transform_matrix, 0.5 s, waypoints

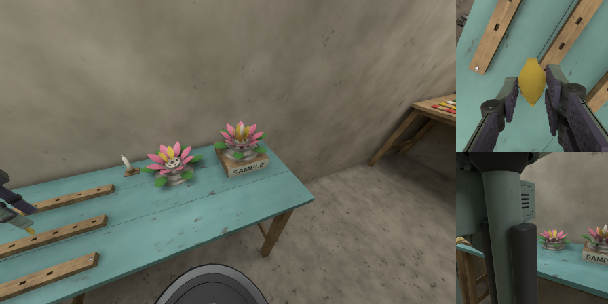R 523 414 998, 1 -1 -100, 80 60 0, 27. Base. Camera 238 -20 1349, 74 -18 -65, -24 -97 0
matrix: -0.604 0.797 0.007 0.523 0.797 0.604 -0.006 0.414 -0.009 0.002 -1.000 0.998; gripper: 0.027
base: 0.000 0.000 0.000

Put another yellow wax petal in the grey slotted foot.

matrix: 0.374 0.927 -0.007 0.600 0.927 -0.374 -0.022 0.303 -0.023 0.002 -1.000 0.998
base: 0.000 -0.001 0.000
